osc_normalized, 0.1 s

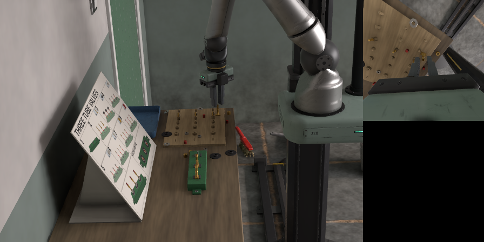R -136 -314 60, 0 0 -100, -59 81 0, 18. Base. Camera 1795 -294 893, -90 -7 -42, -5 100 -6

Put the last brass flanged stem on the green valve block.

[0.002, -0.001, -0.027, 0.000, 0.000, 0.000, 0.67, 0.000, 0.000, 0.000]
